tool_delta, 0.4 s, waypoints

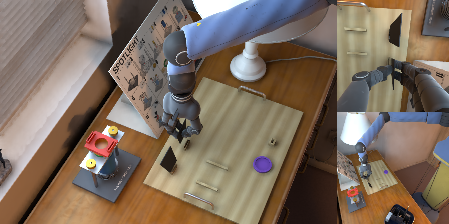R 23 1377 917, 1 100 -1, -90 1 43, 0, tips 0 -11 176, 15 9 178, -15 10 177. Base. Camera 2222, -1 81 58, 100 1 0

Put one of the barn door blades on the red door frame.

R516517432500502500500t500509496i500494497m500494498 B500500500
